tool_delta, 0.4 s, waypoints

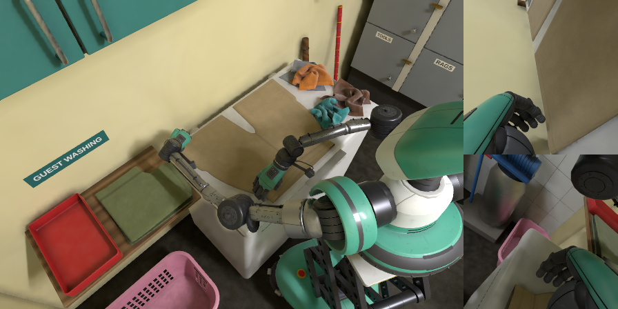R 103 1016 510, 1 100 1, -78 1 -62, 50, tips 15 15 124, 21 80 126, 4 79 125, -13 80 121, -28 82 109. L -263 1018 739, -38 87 30, -54 5 -84, 52, tips 15 -13 125, 21 -80 126, 4 -80 125, -12 -81 122, -27 -83 109. Base. Camera 1906, -3 83 56, 100 4 0

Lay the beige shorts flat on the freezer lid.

R501499524500500499501t500500500m500500500r500501500 L510501522503501500501t500500500i500500500m500500500r500500500l500500500
